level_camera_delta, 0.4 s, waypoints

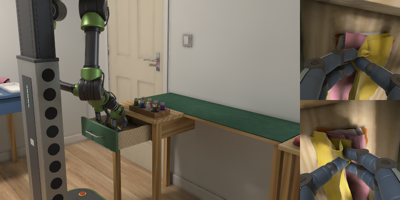R -175 628 1802, 11 99 10, -78 15 -61, 0, tips 0 -12 143, 12 -1 144, -12 -1 145. L -288 628 1931, 11 99 9, 71 -14 69, 0, tips 0 16 143, 12 2 144, -12 3 145. Base. Camera 1337, 0 24 97, 100 0 0

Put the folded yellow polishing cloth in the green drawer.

R498501498499500500531t500488503i500524503m500526501 L498501498500500500531t500509503i500474503m500471502 B500500500
